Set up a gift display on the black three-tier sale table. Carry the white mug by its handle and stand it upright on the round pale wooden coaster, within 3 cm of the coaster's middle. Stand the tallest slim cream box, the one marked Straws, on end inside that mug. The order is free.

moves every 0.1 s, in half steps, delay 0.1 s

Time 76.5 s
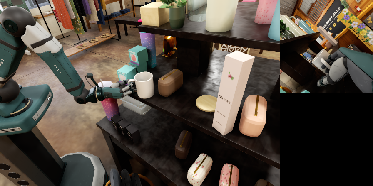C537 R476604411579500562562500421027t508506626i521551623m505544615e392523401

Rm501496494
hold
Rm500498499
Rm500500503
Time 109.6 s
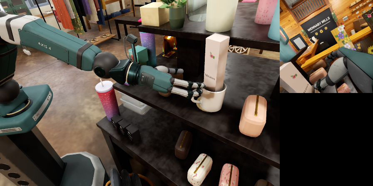C537 R525565349588533534535501406080t515499625i521594626m504594625e387522384

R495498493
hold
hold
hold
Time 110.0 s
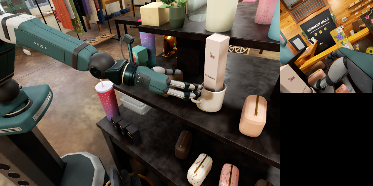C537 R522564346589533532534501406080t515499625i521594626m504594625e386521383

hold
hold
hold
hold
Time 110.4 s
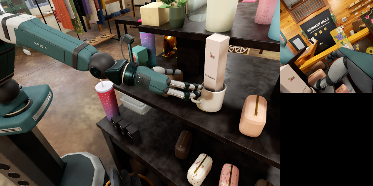C537 R522564347589533532534501406080t515499625i521594626m504594625e386521383

hold
hold
hold
hold
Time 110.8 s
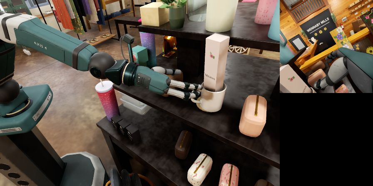C537 R522564347589533532534501406080t515499625i521594626m504594625e386521383

done
